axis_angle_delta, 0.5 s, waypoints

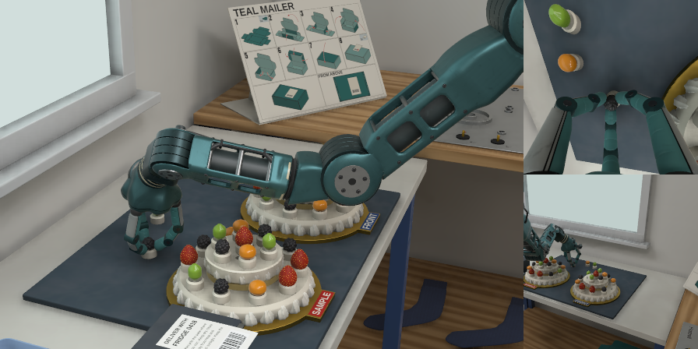R 598 261 41, 22 -9 -97, -89 38 -24, 17, tips 0 -16 152, 15 8 152, -15 8 152. Base. Camera -253 1100 684, 54 -74 -40, -81 -59 1

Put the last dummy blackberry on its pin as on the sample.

position: -2.2 -5.1 4.1; rotation: -0.01 -0.03 1.00 1.3; gripper: 0.2; thumb: 0.0 1.0 -0.4; index: -1.2 -0.6 -0.6; middle: 1.1 -0.6 -0.6
base: 0.0 0.0 0.0
